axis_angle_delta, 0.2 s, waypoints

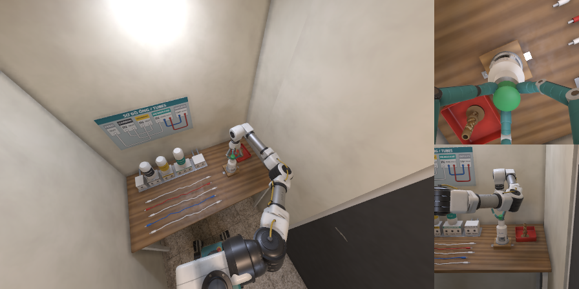R 631 -313 226, 0 0 -100, 71 71 0, 28, tips 0 -20 198, 17 11 198, -19 10 199. Base. Camera 50 -31 1211, 59 -15 -79, -26 -97 0

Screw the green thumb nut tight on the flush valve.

position: 0.1 0.0 0.1; rotation: 0.00 0.01 -1.00 12.0; gripper: 1.5; thumb: 0.0 -0.1 0.0; index: 0.1 0.0 0.0; middle: 0.0 0.1 0.0
base: 0.0 0.0 0.0
